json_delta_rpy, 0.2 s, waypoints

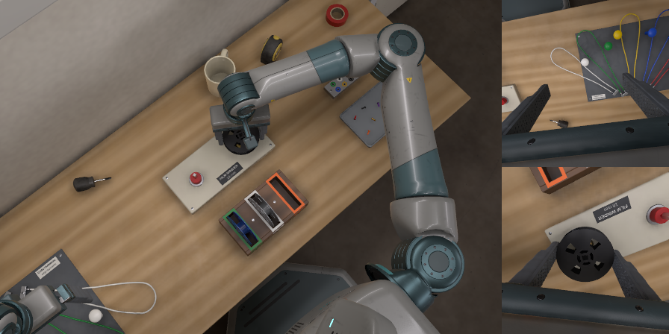R 554 -169 79, 0 0 -100, 51 86 0, 91. L 425 365 308, 0 0 -100, 0 100 0, 128. Base. Camera 219 76 1265, 21 -17 -96, -63 -78 0

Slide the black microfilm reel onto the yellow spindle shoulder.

{"right": {"position": {"x": 0.3, "y": -0.2, "z": -7.8}, "grip": 0.63}, "left": {"position": {"x": 0.0, "y": 0.1, "z": -0.1}}, "base": {"forward": 0.0, "left": 0.1, "turn_left": 0.0}}
